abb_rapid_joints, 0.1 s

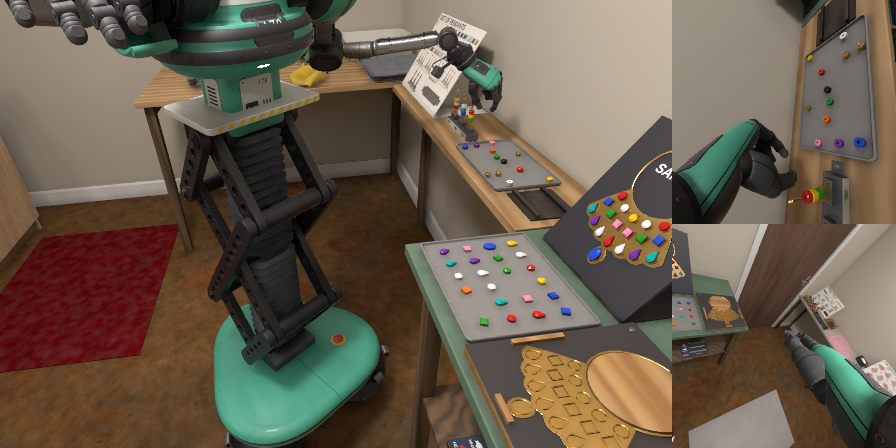R joints 66 111 -33 127 103 -76 25, 342 -377 1263, 0 0 -100, 100 0 0, 30, tips 55 104 74, 27 143 97, 5 153 102, -18 145 97, -40 123 85. L joints -41 22 57 112 46 -54 -37, 203 642 909, -6 42 -91, -99 -11 1, 11, tips 15 -28 125, 15 -65 125, 6 -43 74, -10 -40 66, -21 -39 59. Torso joints 353. Base. Camera 799 -507 1334, -62 57 -55, 70 72 -4
T_ROB_R: MoveAbsJ [66.0,110.7,-33.4,126.8,102.5,-75.6,24.7], vmax, fine, tool0;
T_ROB_R: g_MoveTo 29.5;
T_ROB_R: Set_thumb [55.2,103.7,74.4];
T_ROB_R: Set_index [26.6,143.1,97.2];
T_ROB_R: Set_middle [4.5,153.3,102.2];
T_ROB_R: Set_ring [-17.6,144.7,97.3];
T_ROB_R: Set_little [-39.8,122.6,85.4];
T_ROB_L: MoveAbsJ [-40.8,22.5,56.6,111.7,46.0,-54.2,-37.3], vmax, fine, tool0;
T_ROB_L: g_MoveTo 11.3;
T_ROB_L: Set_thumb [15.2,-28.1,124.5];
T_ROB_L: Set_index [15.2,-65.5,125.1];
T_ROB_L: Set_middle [6.2,-43.5,74.3];
T_ROB_L: Set_ring [-9.5,-40.4,66.0];
T_ROB_L: Set_little [-20.9,-39.2,59.4];
Set_torso [352.9];
Set_base [0.0,0.0,0.0];

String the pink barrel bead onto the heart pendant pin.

T_ROB_R: g_MoveTo 29.4;
T_ROB_R: Set_index [26.7,143.2,97.1];
T_ROB_R: Set_middle [4.5,153.4,101.3];
T_ROB_R: Set_ring [-17.8,144.4,97.8];
T_ROB_R: Set_little [-39.9,122.6,85.3];
T_ROB_L: MoveAbsJ [-34.5,20.2,52.1,112.0,30.6,-56.4,-24.7], vmax, fine, tool0;
T_ROB_L: g_MoveTo 11.4;
T_ROB_L: Set_thumb [15.3,-27.5,124.5];
T_ROB_L: Set_index [15.1,-65.6,125.1];
T_ROB_L: Set_middle [6.0,-43.5,74.4];
T_ROB_L: Set_ring [-9.5,-40.4,65.2];
T_ROB_L: Set_little [-20.7,-39.1,59.4];
